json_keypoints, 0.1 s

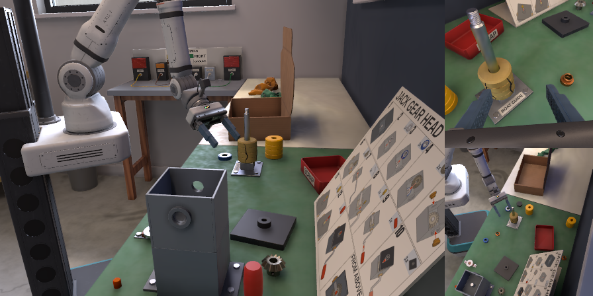R 412 -290 91, 29 -77 -57, -94 -35 0, 74. Camera 67 -1211 421, 32 88 -34, 93 -36 -4
{"arm": {"points": [377.8, -197.6, 159.0, 456.5, -273.4, 90.6, 368.1, -306.5, 90.6]}}

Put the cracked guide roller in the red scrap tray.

{"arm": {"points": [407.5, -213.8, 154.9, 492.0, -283.8, 87.1, 406.5, -323.7, 87.5]}}
